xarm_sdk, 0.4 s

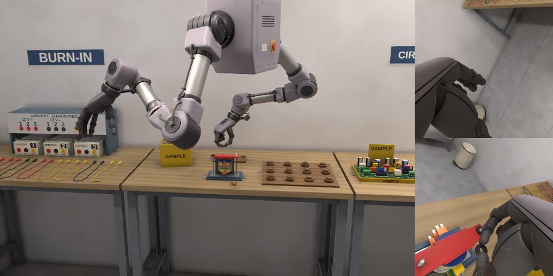R 235 -293 136, 0 0 -100, 64 77 0, 5, tips 15 31 108, 22 57 110, 5 45 64, -12 42 57, -28 39 52. L 361 395 352, -16 28 -95, -99 -2 16, 96, tips 15 12 123, 26 -105 124, 5 -106 125, -16 -106 122, -40 -102 103. Base. Camera -600 1405 686, 46 -85 -26, -88 -47 -2
right.set_servo_cartesian([235.2, -292.5, 135.7, 179.9, 0.1, 140.2])
right.set_gripper_position(40)
right.move_thumb(15.4, 31.2, 108.4)
right.move_index(21.7, 56.8, 109.7)
right.move_middle(5.0, 44.6, 64.2)
right.move_ring(-11.7, 41.9, 57.5)
right.move_little(-27.5, 39.1, 52.3)
left.set_servo_cartesian([361.0, 395.1, 351.6, 170.2, 16.1, -91.6])
left.set_gripper_position(850)
left.move_thumb(15.0, 12.0, 123.1)
left.move_index(25.9, -105.4, 124.4)
left.move_middle(5.0, -106.2, 125.3)
left.move_ring(-16.1, -106.4, 121.7)
left.move_little(-39.7, -102.0, 103.2)
base.move(0.0, 0.0, 0.0)

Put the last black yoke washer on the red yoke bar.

right.set_servo_cartesian([168.8, -288.6, 128.7, 179.9, 0.0, 140.2])
right.set_gripper_position(0)
right.move_thumb(16.3, 35.6, 106.6)
right.move_index(21.8, 52.0, 107.2)
right.move_middle(5.0, 44.6, 64.1)
right.move_ring(-11.5, 41.5, 57.7)
right.move_little(-27.3, 39.1, 52.3)
left.set_servo_cartesian([360.6, 395.3, 351.6, 170.2, 16.3, -91.6])
